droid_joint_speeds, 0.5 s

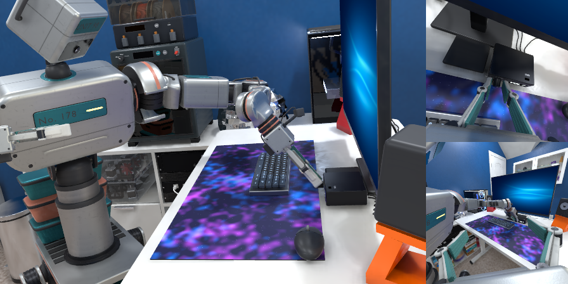R joints 42 26 0 142 -104 86 -47, 406 -78 288, 7 100 -7, 98 -6 17, 144. L joints 79 68 -63 115 79 -106 -55, 650 491 40, 50 34 -80, 71 -69 15, 28. Torso joints 171. Camera 1421 -294 504, -82 50 -29, 55 83 -12

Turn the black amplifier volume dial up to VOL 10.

[0.00, 0.00, 0.00, 0.00, 0.00, 0.00, 0.00, 0.00, 0.00, 0.00, 0.00, -0.01, -0.01, 0.01, -0.01, 0.90, 0.000]
